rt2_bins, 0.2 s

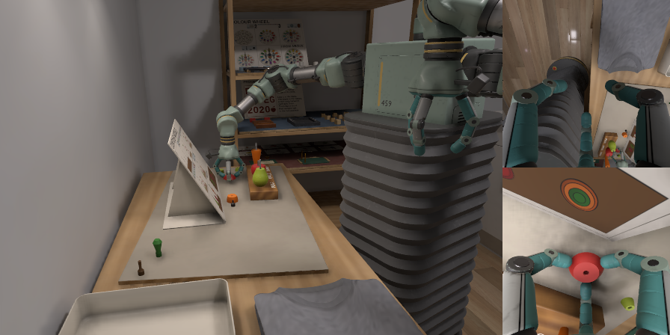R 341 -614 817, 0 0 -100, -46 -89 0, 46, tips 0 -31 133, 26 16 132, -27 15 132. L 346 260 1141, 0 0 -100, 98 17 0, 66, tips 0 41 146, 36 -21 146, -35 -20 146. Base. Camera 947 644 1306, -47 -83 -30, -87 50 -3

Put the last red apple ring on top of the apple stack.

0 128 128 134 128 128 128 199 128 128 128 128 128 128 128 128 128 128 128 128 128 128 128 137 128 128 128 128 128 128 128 128 128 128 128 128
